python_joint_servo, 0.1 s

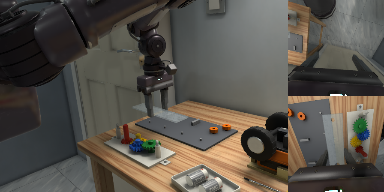R joints 112 28 -116 96 -73 18 77, 505 -125 82, 0 0 -100, -98 19 0, 50. L joints 143 25 -146 71 -84 52 115, 555 307 292, 0 0 -100, 0 100 0, 110. Torso joints 630. Base. Camera -135 -656 373, 71 65 -28, 65 -75 -9
right.servo_j([1.959, 0.483, -2.025, 1.671, -1.267, 0.306, 1.348])
right.gripper.move(0.050)
left.servo_j([2.487, 0.431, -2.547, 1.236, -1.463, 0.903, 2.005])
left.gripper.move(0.110)
torso.move(0.630)
base.move(0.000, 0.000, 0.000)

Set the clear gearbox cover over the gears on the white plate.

right.servo_j([2.009, 0.555, -2.019, 1.885, -1.258, 0.281, 1.472])
right.gripper.move(0.045)
left.servo_j([2.488, 0.432, -2.547, 1.238, -1.463, 0.902, 2.007])
